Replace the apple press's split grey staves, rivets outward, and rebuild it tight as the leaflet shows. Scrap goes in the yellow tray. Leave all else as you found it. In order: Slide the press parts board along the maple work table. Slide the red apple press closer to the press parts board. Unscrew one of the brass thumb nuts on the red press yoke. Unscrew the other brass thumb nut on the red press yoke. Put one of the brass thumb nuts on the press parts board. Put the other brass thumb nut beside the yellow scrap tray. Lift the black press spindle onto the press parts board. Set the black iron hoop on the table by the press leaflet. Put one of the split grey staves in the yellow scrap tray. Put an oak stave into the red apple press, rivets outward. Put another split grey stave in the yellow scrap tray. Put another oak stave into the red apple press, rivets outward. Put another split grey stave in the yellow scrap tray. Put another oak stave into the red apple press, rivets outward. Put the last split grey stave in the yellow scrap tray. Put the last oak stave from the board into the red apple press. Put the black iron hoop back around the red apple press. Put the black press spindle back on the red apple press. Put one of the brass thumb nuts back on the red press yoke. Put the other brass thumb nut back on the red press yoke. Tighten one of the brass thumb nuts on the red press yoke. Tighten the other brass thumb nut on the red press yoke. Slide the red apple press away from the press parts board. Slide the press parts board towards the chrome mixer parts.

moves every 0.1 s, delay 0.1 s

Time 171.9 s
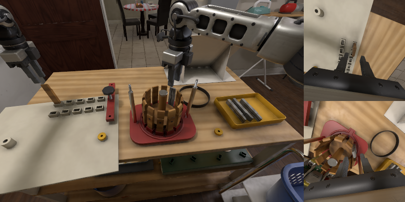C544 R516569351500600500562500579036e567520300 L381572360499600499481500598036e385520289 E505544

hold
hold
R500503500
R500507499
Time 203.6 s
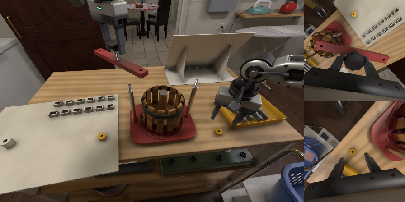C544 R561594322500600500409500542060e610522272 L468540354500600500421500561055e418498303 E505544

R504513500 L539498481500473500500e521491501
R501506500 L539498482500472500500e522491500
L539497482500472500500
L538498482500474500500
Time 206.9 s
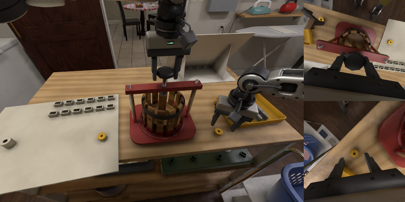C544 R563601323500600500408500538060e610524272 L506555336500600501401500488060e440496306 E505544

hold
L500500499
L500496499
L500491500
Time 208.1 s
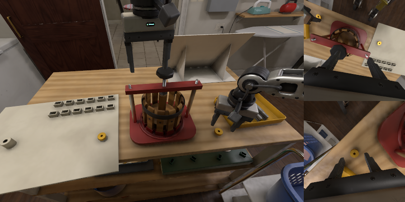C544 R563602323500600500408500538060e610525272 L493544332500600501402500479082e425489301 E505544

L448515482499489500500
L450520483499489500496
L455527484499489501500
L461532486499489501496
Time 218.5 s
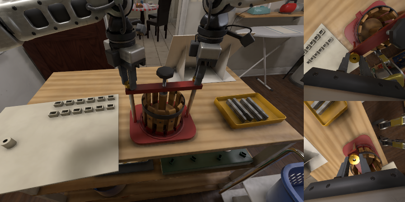C544 R533560340500600500479500402029e576487285 L477559333500600500573500431029e411516306 E505544

R501500500500500500516 L500500501500500500516
hold
hold
R500500500501499500500 L500500500
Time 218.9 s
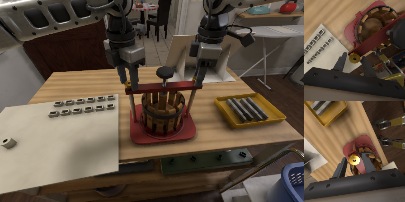C544 R534560340500600500478500402045e576487285 L477559333500600500572499431045e411516306 E505544

R499500500501495500500 L500500500501496500500
R500500500500477500500 L500500500501477500500
R500500500499457500500 L500500500500457500500
R500500500500448500500 L500500500499448500500
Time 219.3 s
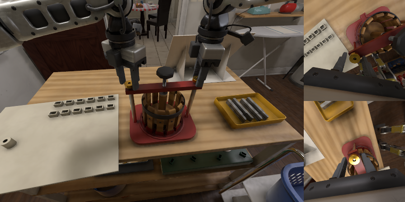C544 R533560340500600501494501400045e578488285 L477559333500600501582500443045e411516306 E505544

R500500500500446500500 L500500500500446500500e501492499
R500500500500446500500 L500500500500446500500
R500500500500446500500 L500500499500446500500
R500501500500446499500 L500500500500446500500
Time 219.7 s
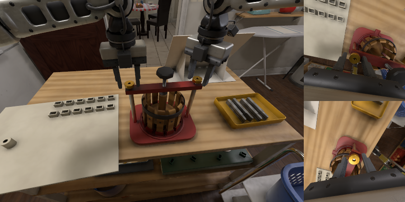C544 R533560340500600500575500434045e581493287 L477560333500600500596500529045e411514306 E505544

R500501500500446500500 L500500500500446499500
R500500500500446500500e503506502 L500500500500446499500
R500500500500446500500 L500500500500446500500
R499500500500446500500 L500500500500446500500e501491498
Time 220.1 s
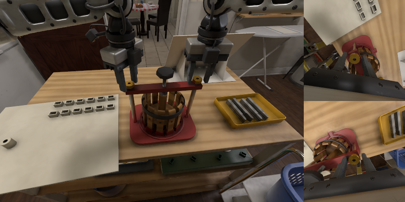C544 R533560340500600500599500510045e583497288 L477560333500600500543500590045e411512305 E505544

R500500500500447500500 L500500500500446500500
R500499501500447500500 L500500500500446500500
R500500500500446500500 L500500500500446500500
R500501500500446500500e502505501 L500500500500446500500
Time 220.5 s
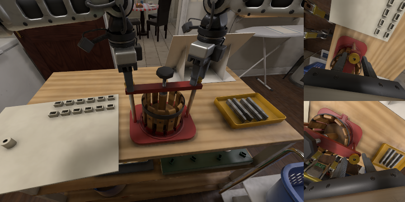C544 R533560340500600500561500579045e584501289 L477560333500600500463500593045e411509305 E505544

R500501499500446500500 L500500500500446500500
R500500500500446500500 L500500500500446500500
R500500500500446500500 L500500500500446500500e500491497
R500500500500446499500 L500500500500446500500
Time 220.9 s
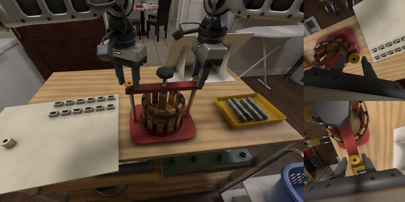C544 R533560340500600500483500599045e585504289 L477560333500600500407500537045e411507304 E505544

R500500500500446499500 L500499500501446500500
R500500500500446500500 L500500500501446500500
R500500500500446500500e501504501 L500500500500446500500
R500500500499446500500 L500500500500447499500
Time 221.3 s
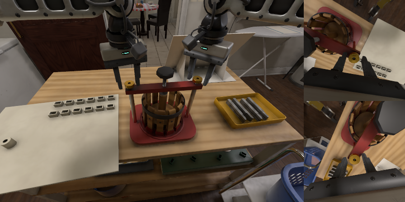C544 R533560340500600501422500563045e586507290 L477560333500600501406500466045e412503303 E505544

R500500500500446500500 L500500500500447499500e502490497
R500500500500446500500 L500500500500446500500
R500500500500450499500 L501499500500449500500
R500500500500469499500 L500500500500469500500
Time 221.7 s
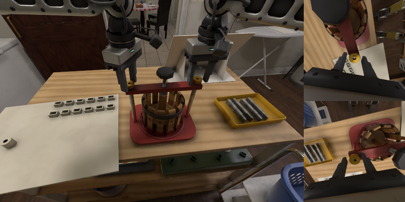C544 R533560340500600500403500477045e586510291 L477560333500600501469501405045e412499302 E505544

R500500500500489500500 L499500500500489500500
hold
R500500500500501500460 L500500500500501500460
R500500500500501500460 L500500500500501500460
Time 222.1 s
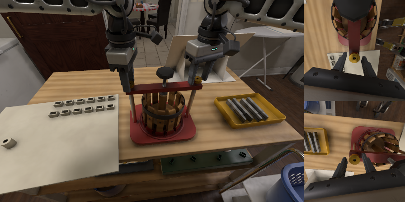C544 R533560340500600500409500459045e586511291 L477560333500600501488501401045e413498301 E505544

R500500500500500500460 L500500500500500500460
hold
R500500500500504500500 L500500500500504500500
R500500500500523500500e499495499 L500500500500523500500
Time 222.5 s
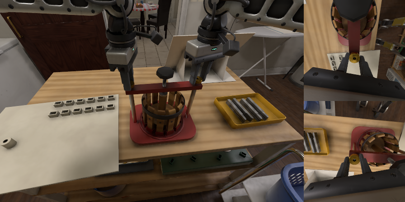C544 R533560340500600500408500460030e586511291 L477560333500600501487501401030e413498301 E505544

R500500501500543500500 L500500500500543500500
R500500501500552500500 L500500500500552500500
R501500501500554500500 L500501500500554501500
R501500500500554500500e499493498 L500501499500554501500
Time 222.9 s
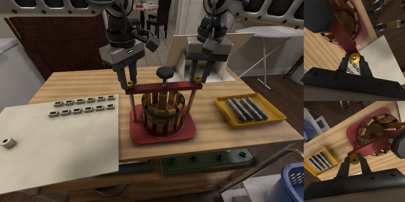C544 R533560340500600500403500522029e586509291 L477559333500600501430501428030e412501302 E505544

R501500500500554500500 L500501499499554500500e500505502
R500500500500554500500 L499501500499554500500
R500500500500554500500 L499500500500554500500
R500500500500554500500 L499500500500554500500
